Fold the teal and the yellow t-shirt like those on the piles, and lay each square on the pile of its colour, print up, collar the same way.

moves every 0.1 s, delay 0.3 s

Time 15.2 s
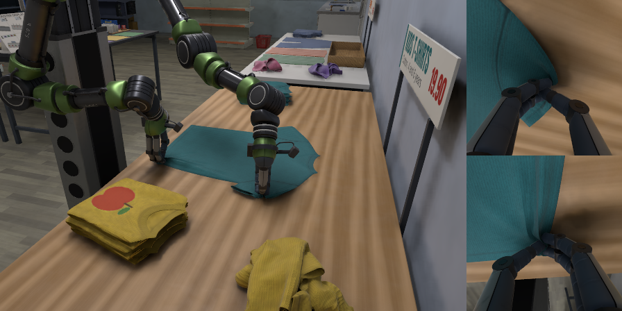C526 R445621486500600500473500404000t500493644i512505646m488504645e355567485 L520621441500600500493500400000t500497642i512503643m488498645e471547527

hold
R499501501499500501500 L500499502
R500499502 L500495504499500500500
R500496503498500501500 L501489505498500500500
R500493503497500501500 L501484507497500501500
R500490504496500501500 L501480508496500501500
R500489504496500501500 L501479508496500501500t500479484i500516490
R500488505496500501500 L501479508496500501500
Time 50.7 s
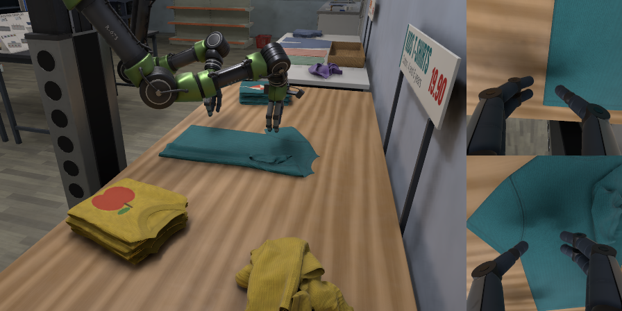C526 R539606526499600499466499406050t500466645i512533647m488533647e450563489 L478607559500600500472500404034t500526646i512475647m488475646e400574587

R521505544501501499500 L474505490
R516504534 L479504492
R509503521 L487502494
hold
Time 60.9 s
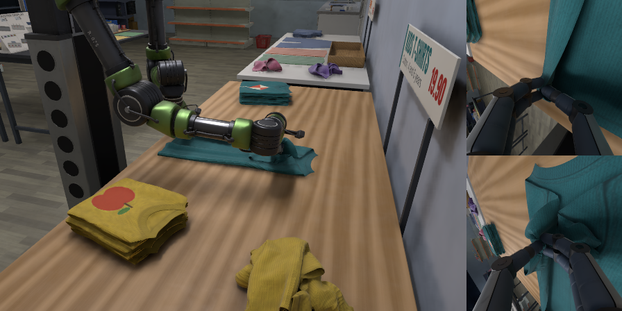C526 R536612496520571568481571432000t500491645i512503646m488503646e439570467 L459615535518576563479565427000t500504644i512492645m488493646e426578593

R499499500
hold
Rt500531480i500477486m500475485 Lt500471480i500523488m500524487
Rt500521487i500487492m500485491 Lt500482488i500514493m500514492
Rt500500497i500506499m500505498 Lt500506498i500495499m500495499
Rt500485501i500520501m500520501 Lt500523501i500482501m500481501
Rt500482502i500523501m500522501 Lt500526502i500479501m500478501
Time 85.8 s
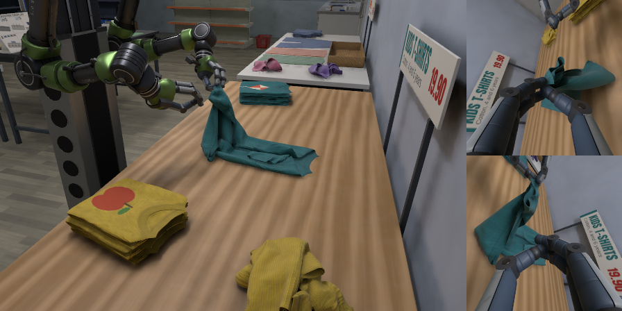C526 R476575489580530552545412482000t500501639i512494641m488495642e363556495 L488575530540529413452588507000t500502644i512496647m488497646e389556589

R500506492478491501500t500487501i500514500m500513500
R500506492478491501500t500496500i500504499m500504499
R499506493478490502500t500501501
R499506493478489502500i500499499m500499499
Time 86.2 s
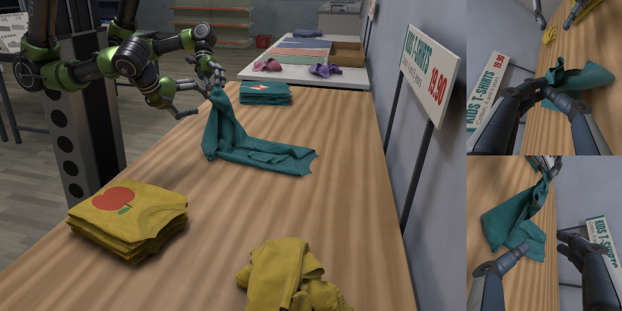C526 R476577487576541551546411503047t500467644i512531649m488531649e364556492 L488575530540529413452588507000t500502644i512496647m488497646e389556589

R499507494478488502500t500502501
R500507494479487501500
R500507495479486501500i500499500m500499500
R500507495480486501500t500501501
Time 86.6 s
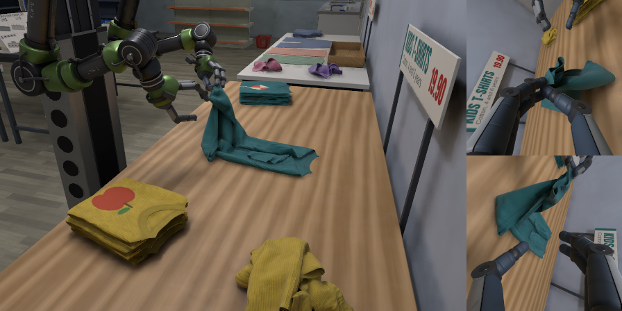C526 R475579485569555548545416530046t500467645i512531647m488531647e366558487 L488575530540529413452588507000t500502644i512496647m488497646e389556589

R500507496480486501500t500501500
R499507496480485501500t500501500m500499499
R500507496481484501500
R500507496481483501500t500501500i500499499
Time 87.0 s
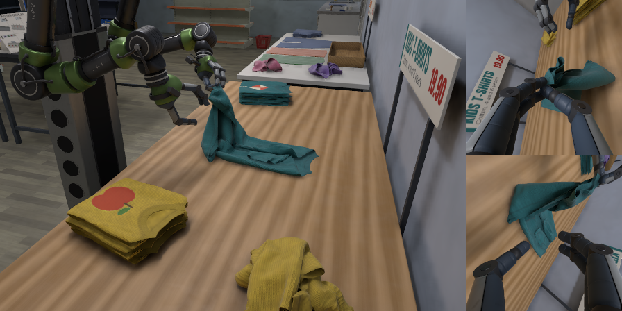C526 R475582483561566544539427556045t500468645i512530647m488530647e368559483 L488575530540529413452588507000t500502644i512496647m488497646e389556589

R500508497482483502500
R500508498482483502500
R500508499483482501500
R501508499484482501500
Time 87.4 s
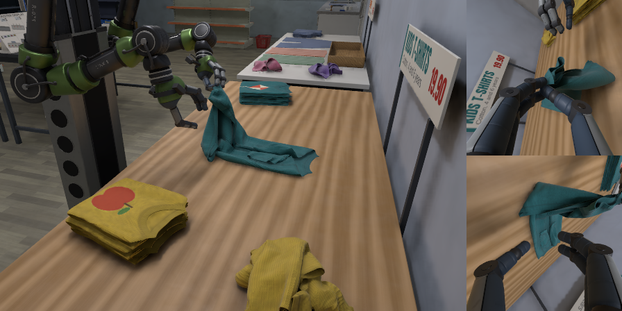C526 R475585482552576540527441576043t500469645i512529647m488529646e369560479 L488575530540529413452588507000t500502644i512496647m488497646e389556589

R500509499484481501500
R501508500485481501500
R500508501485480501500
R501508501486480501500
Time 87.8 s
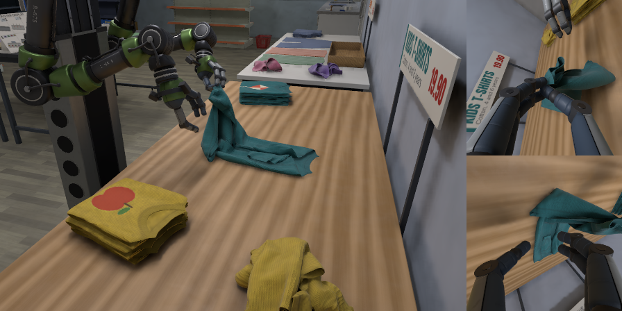C526 R475588481543583534511457590042t500470645i512529646m488529646e371560476 L488575530540529413452588507000t500502644i512496647m488497646e389556589

R501508501486479502500
R502508501487479502500
R502508502488478502500
R502508502489478502500
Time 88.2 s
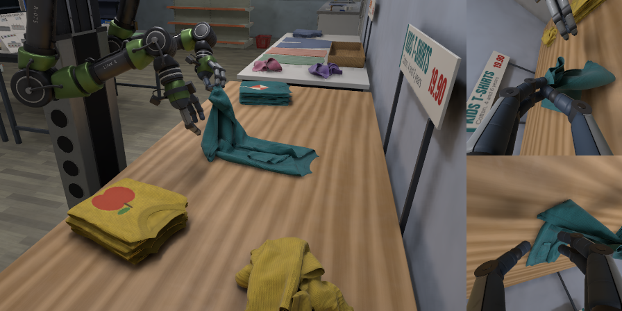C526 R475591481535589529490473596042t500470645i512529646m488529646e372561474 L488575530540529413452588507000t500502644i512496647m488497646e389556589

R502507502489478502500
R502507502489478502500
R503507503490478502500
R503507503491477502500
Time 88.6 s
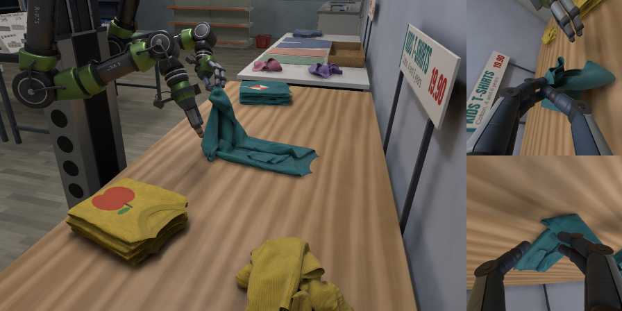C526 R476593481526593525467485593042t500470645i512529646m488529646e373561473 L488575530540529413452588507000t500502644i512496647m488497646e389556589

R504507503491477502500
R503508503492477502500
R503509504492477502500
R503509504493477503500
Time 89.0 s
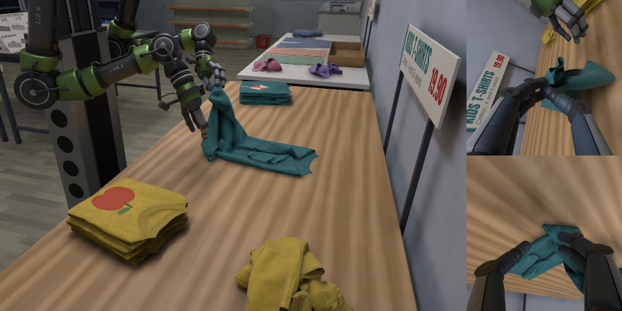C526 R477596482518596520444494583042t500470645i512529646m488529646e374561472 L488575530540529413452588507000t500502644i512496647m488497646e389556589

R504510504493477503500
R505511505493476503500
R505511505493476503500
R505513506493476503500
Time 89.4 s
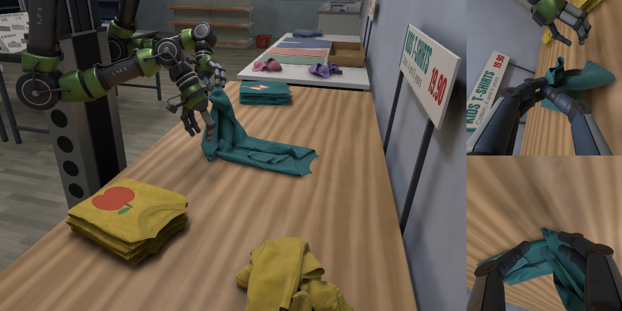C526 R478599483510598515424498565042t500470645i512529646m488529646e376562472 L488575530540529413452588507000t500502644i512496647m488497646e389556589

R505515507493477503500
R506519509493477503500
R507523512493479502500
R507523513494482501500
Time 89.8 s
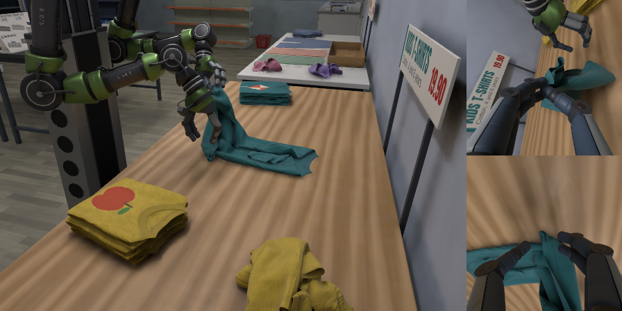C526 R479603485503600508410499543042t500470645i512529646m488529646e378562473 L488575530540529413452588507000t500502644i512496647m488497646e389556589

R505517510496488501500
R502509505498494500500
hold
hold
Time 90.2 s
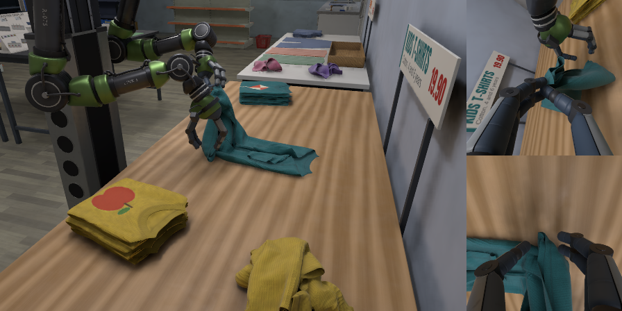C526 R481610489500600501403500523042t500470645i512529646m488529646e381563472 L488575530540529413452588507000t500502644i512496647m488497646e389556589

hold
R499502501
R500505502500499500500
R500510503500498500500
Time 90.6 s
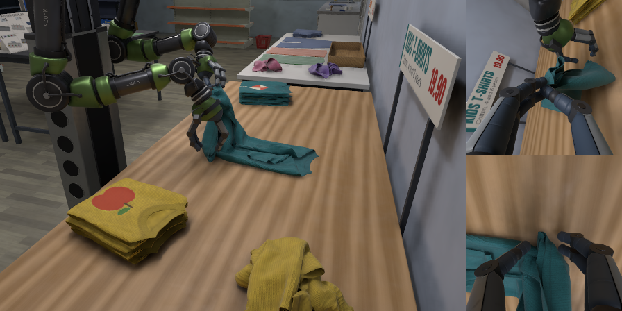C526 R481611489500600501402500521042t500470645i512529646m488529646e381563472 L488575530540529413452588507000t500502644i512496647m488497646e389556589

R500514503500497500500
R500517504499497500500
R499517504499497500500
R500514504
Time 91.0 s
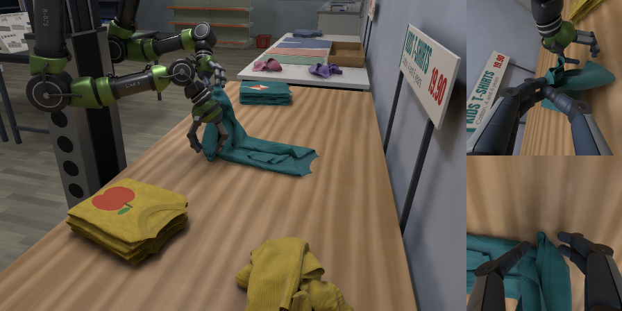C526 R482614490500600501402500519042t500470645i512529646m488529646e381563472 L488575530540529413452588507000t500502644i512496647m488497646e389556589

R500511503500498500500
R500507502
hold
hold
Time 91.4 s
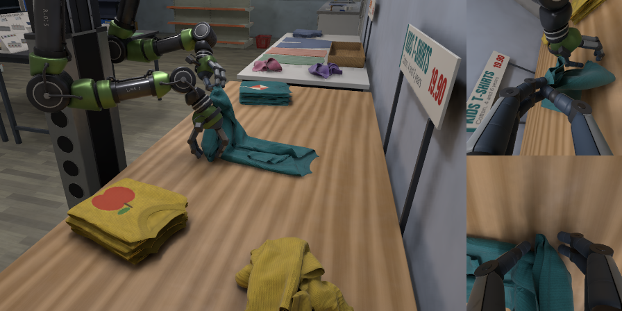C526 R482619491500600500401500517042t500470645i512529646m488529646e381563471 L488575530540529413452588507000t500502644i512496647m488497646e389556589

hold
Rt500504500i500496500m500496500
Rm500495500
Rt500504500i500496500
Rt500504500i500496500m500495500
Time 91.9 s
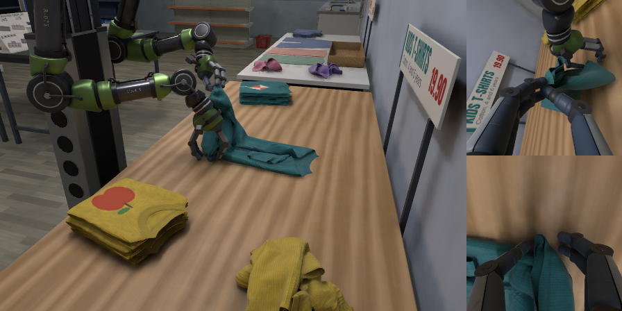C526 R482620491500600500401500516041t500471645i512528646m488528646e381563472 L488575530540529413452588507000t500502644i512496647m488497646e389556589

Rt500504500i500496500m500495500
Rt500504500i500496500m500495500
Rt500504500i500496500m500495500
Rt500504500i500496500m500495500
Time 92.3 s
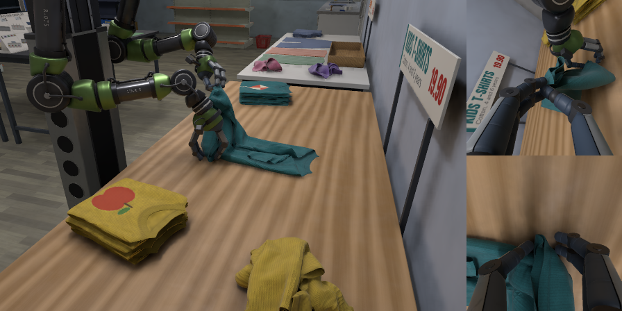C526 R482620491500600500401500516030t500476645i512523646m488522646e381563471 L488575530540529413452588507000t500502644i512496647m488497646e389556589

Rt500504500i500496500m500495500
Rt500504500i500496500m500495500
Rt500504500i500496500m500495500
Rt500504500i500496500m500495500
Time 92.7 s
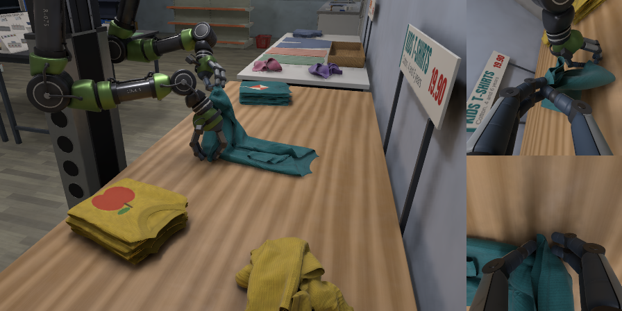C526 R482620491500600500401500516020t500481645i512518646m488517646e381563471 L488575530540529413452588507000t500502644i512496647m488497646e389556589

Rt500504500i500496500m500495500
Rt500504500i500496500m500495500
Rt500504500i500496500m500495500
Rt500504500i500496500m500495500
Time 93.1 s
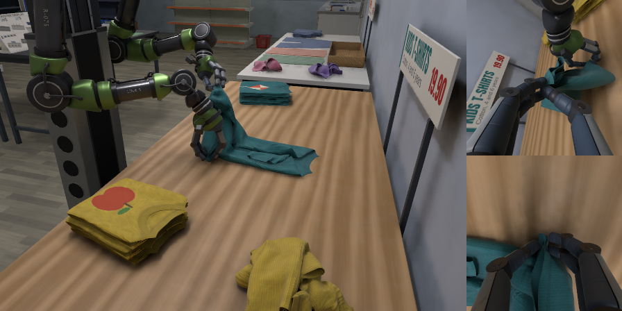C526 R482620491500600500401500516010t500485645i512514646m488511647e381563471 L488575530540529413452588507000t500502644i512496647m488497646e389556589

Rt500504500i500495500m500495500
Rt500504500i500495500m500494500
Rt500505500i500495500m500493499
Rt500501500i500494500
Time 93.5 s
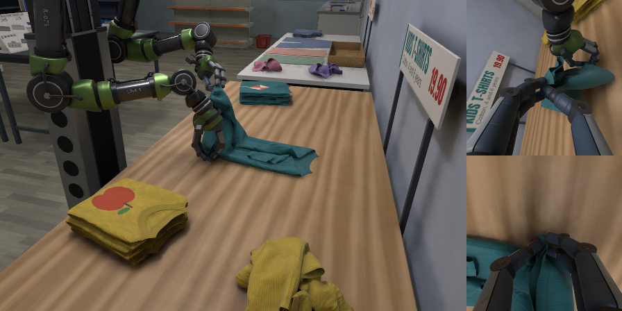C526 R482620491500600500401500516002t500489646i512510647m488507647e381563471 L488575530540529413452588507000t500502644i512496647m488497646e389556589

Ri500493499m500496498
Ri500492498
Rt500517493i500489494m500487494
Rt500529484i500481489m500478488
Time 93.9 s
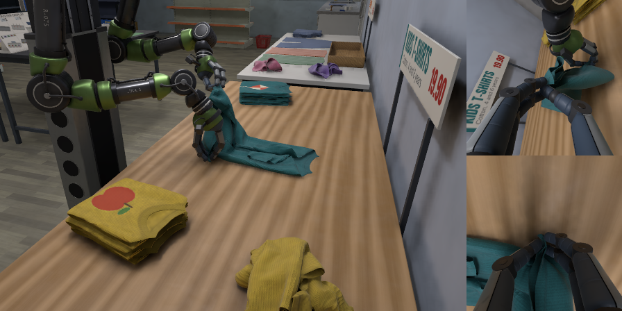C526 R482620491500600500401500516002t500487647i512507648m488505648e381563471 L488575530540529413452588507000t500502644i512496647m488497646e389556589

Rt500537476i500473483m500470482
hold
hold
R500500501
hold
R500500502
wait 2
R500500501
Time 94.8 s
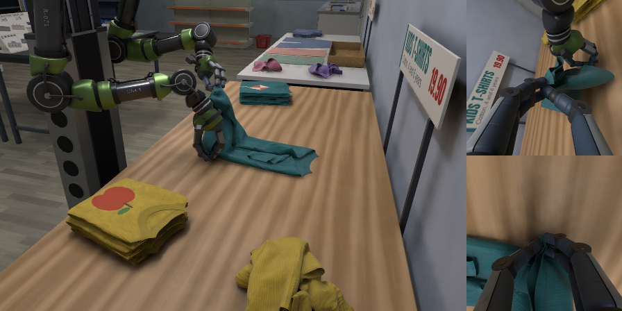C526 R482620491500600500401500516000t500489646i512506647m488505648e381563471 L488575530540529413452588507000t500502644i512496647m488497646e389556589

hold
R500500502
hold
hold
R500499501
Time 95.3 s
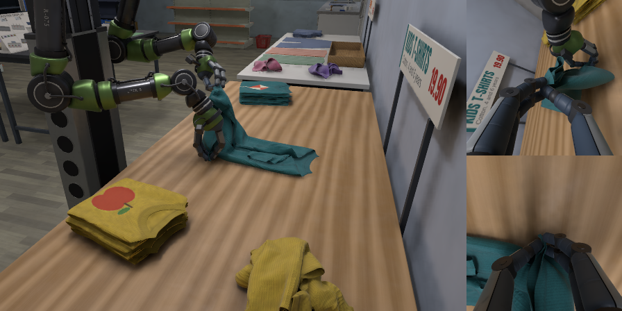C526 R482620492500600500401500516000t500489646i512506647m488505648e382563471 L488575530540529413452588507000t500502644i512496647m488497646e389556589

hold
hold
R500500500
hold
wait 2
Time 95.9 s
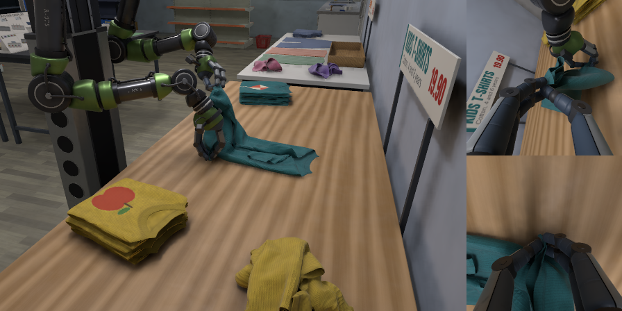C526 R482620492500600500401500516000t500489646i512506647m488505648e382563471 L488575530540529413452588507000t500502644i512496647m488497646e389556589

R497494499
R495488498499500499500
R492479497499501498500
R490472497499501497500
R489467497499501496500
R490464498499501496500
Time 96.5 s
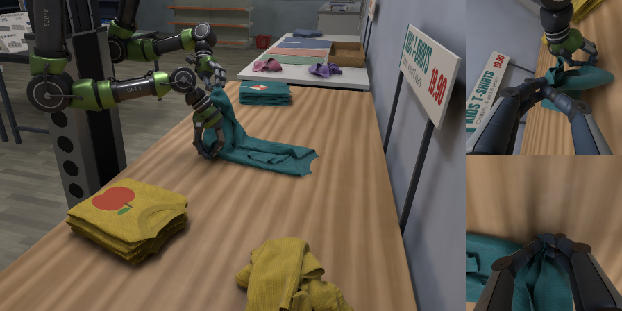C526 R481617492501600499401501516000t500489646i512506647m488505648e380563471 L488575530540529413452588507000t500502644i512496647m488497646e389556589

R490464498499502497500
R491464499499502497500
R492464498499502497500
R493464499499502497500
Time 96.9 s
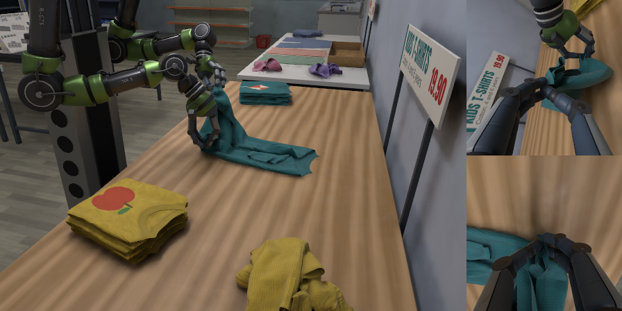C526 R478606491505600498402505517000t500489646i512506647m488505648e376562469 L488575530540529413452588507000t500502644i512496647m488497646e389556589

R494464499499502497500
R496463500500502497500i500473484
R498463500500502498500
R499463500500503498500
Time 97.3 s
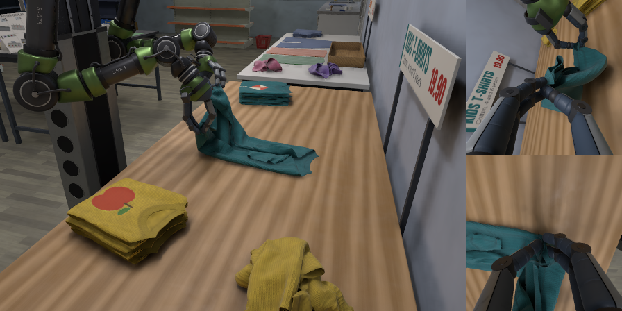C526 R476594490509600497402509519000t500489646i512506647m488505648e375561468 L488575530540529413452588507000t500502644i512496647m488497646e389556589

R500463501499503498500
R501464501499502498500
R502469501499502498500
R502476501
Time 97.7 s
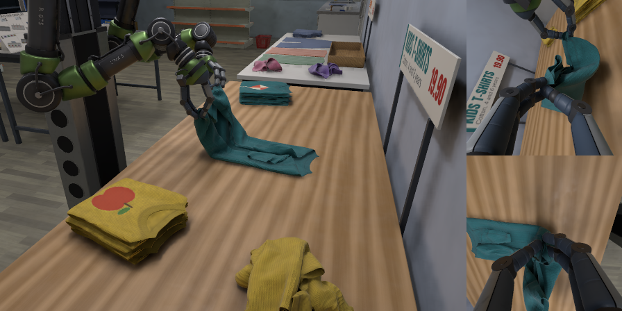C526 R475582490511599497403512522000t500489646i512506647m488505648e378562468 L488575530540529413452588507000t500502644i512496647m488497646e389556589

R501485501
hold
hold
hold
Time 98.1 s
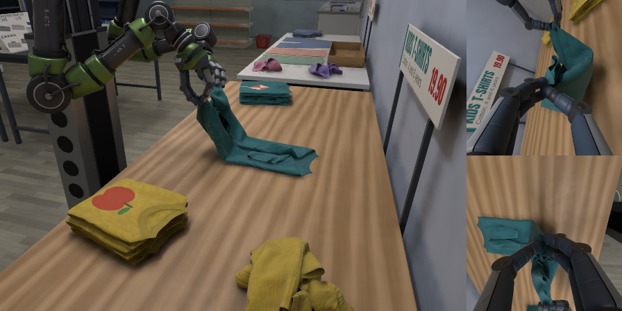C526 R476573491513599496404514524000t500489646i512506647m488505648e382563469 L488575530540529413452588507000t500502644i512496647m488497646e389556589

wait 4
R503497499501500500500 L504498501498499501500
R508494498 L510496503495498502500
R515490497502501501500 L518494505491497504500
R521489497502501502500 L524493506488496506500
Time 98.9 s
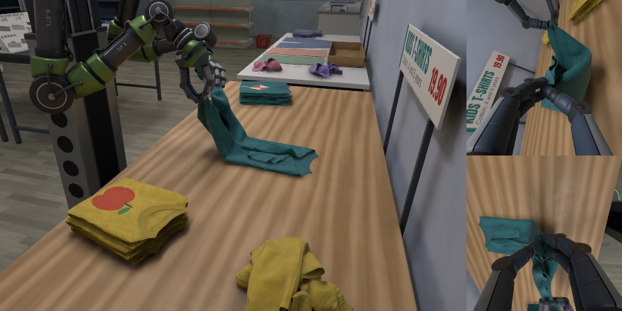C526 R476572491513599496404513524000t500489646i512506647m488505648e383563470 L488575530541529413452588507000t500502644i512496647m488497646e390556589

R525488497503501503500 L529492506486496508500
R527488497503501503500 L531493506486496509500
R527488496503501502500 L531493505486496509500
R528490496502502502500 L531494504486496510500
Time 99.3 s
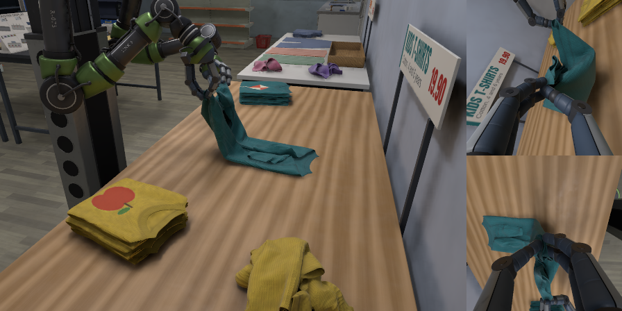C526 R482569490511599498404511525000t500489646i512506647m488505648e391565474 L495573532543521412447585495000t500502643i512496647m488497646e396559584

R528492496502501502500 L531495502487497511500
R529494495503502502500 L531496500489498513500
R529496495503501502500 L531498498490498514500
R530498494503501502500 L531499496492498515500
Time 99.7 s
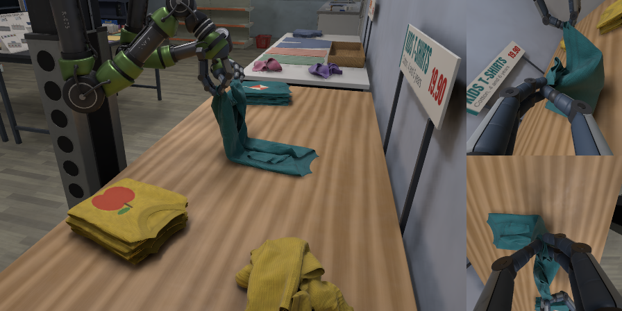C526 R491566489508600501404507527000t500489646i512506647m488505648e404565477 L506570533544512411439576480000t500502643i512496647m488497646e406562582

R529500494503501502500 L530501494493498515500
R529502492503501502500 L529502493494499516500
R528504492503501502500 L528503491494499516500
R528505490502501502500 L527504490495499517500
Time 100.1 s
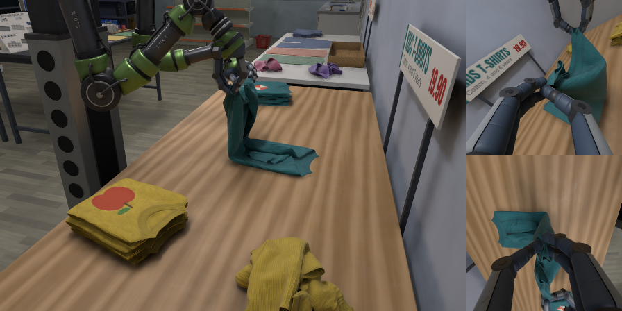C526 R501565487505600504404504528000t500489646i512506647m488505648e415564479 L516570532544510411428563471000t500502643i512496648m488497646e419565583

R527506490502501502500 L526506490495500517500m500519488
R526507489502501502500 L526507490496500517500
R525507490502501502500 L525507490496500517500t500476482
R524508490502502502500 L524507490497499517500
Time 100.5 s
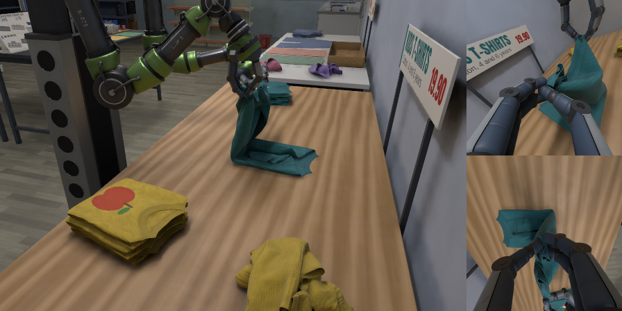C526 R511567484502600507404500529000t500489646i512506647m488505648e423562479 L526572529543513411418546467000t500499642i512495648m488501644e430565583

R523508491502502501500 L522507490497499517500
R522508491502501501500 L521508491497499517500
R521509491502501502500 L521508491497499517500
R521510491502501502500 L520510492497499517500
